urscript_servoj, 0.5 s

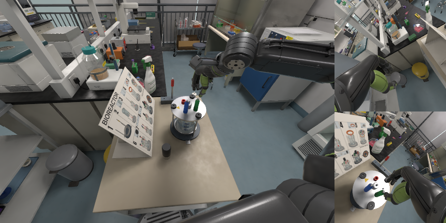R joints 128 64 -114 122 76 -69 62, 463 -253 280, 3 2 -100, 100 -2 3, 30, tips 15 24 124, 24 69 126, 6 69 125, -10 40 66, -21 39 60. L joints 94 69 -42 102 81 -109 27, 423 386 425, 0 1 -100, -100 0 0, 32, tips 15 -23 124, 21 -71 125, 4 -70 125, -12 -71 121, -27 -72 109. Torso joints 462. Base. Head -15 46. Camera 100 -20 582, 67 -18 -72, -26 -97 0
servoj([2.2351, 1.1246, -1.9846, 2.1337, 1.3268, -1.2120, 1.0837]) # right
rq_move(176) # right
set_thumb([0.015, 0.024, 0.124]) # right
set_index([0.024, 0.069, 0.126]) # right
set_middle([0.006, 0.069, 0.125]) # right
set_ring([-0.010, 0.040, 0.066]) # right
set_little([-0.021, 0.039, 0.060]) # right
servoj([1.6439, 1.1970, -0.7375, 1.7849, 1.4206, -1.8968, 0.4676]) # left
rq_move(170) # left
set_thumb([0.015, -0.023, 0.124]) # left
set_index([0.021, -0.071, 0.125]) # left
set_middle([0.004, -0.070, 0.125]) # left
set_ring([-0.012, -0.071, 0.121]) # left
set_little([-0.027, -0.072, 0.109]) # left
set_torso([0.462])
set_base([0.000, 0.000, 0.0000])
set_head([-0.2601, 0.8034])

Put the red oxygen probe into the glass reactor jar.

servoj([2.1243, 0.8262, -2.0005, 1.7105, 1.3663, -1.1100, 1.0362]) # right
set_middle([0.006, 0.069, 0.126]) # right
servoj([1.6470, 1.1958, -0.7366, 1.7840, 1.4213, -1.9001, 0.4678]) # left
set_thumb([0.016, -0.024, 0.124]) # left
set_little([-0.027, -0.073, 0.109]) # left
set_base([0.000, 0.000, 0.0001])
set_head([-0.2573, 0.8034])
